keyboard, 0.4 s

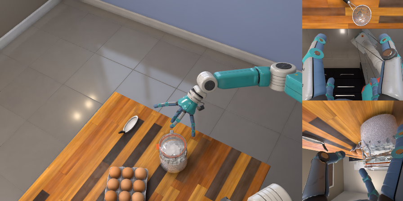R -4 1119 754, -65 62 -43, -5 -60 -80, 45, tips 0 -29 123, 96 0 108, 0 29 123, -96 0 108. L 189 905 252, 0 100 0, -21 0 98, 126, tips 0 73 123, 73 0 123, 0 -73 123, -73 0 123. Camera 1248, -6 79 61, 100 8 0

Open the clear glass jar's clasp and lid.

R> r21 s27 k1 j1 x1
